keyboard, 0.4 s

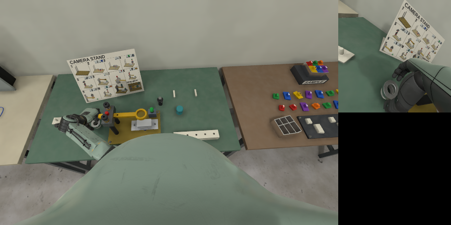R -474 890 428, 1 100 -1, 11 0 99, 70, tips 20 11 149, 31 100 150, 8 101 150, -13 48 79. Base. Camera 942, 0 87 49, 100 0 0

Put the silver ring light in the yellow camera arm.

> f12 x14 thumb 0 4 0 index 0 -6 0 middle 0 -6 0
